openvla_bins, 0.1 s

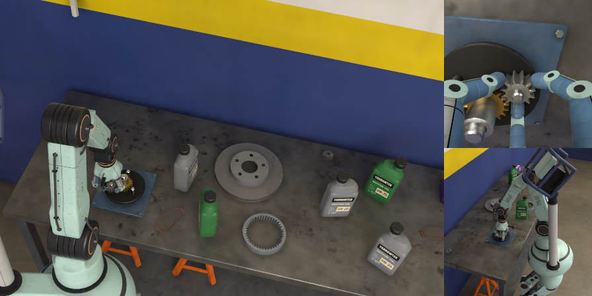R -388 132 1901, -6 60 80, -78 -52 33, 35, tips 0 -25 146, 22 13 146, -22 12 147. Base. Camera 2534, 7 -61 -79

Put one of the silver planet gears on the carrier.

128 121 120 129 128 128 102 128 121 128 135 132 128 121 132 128 128 128 128
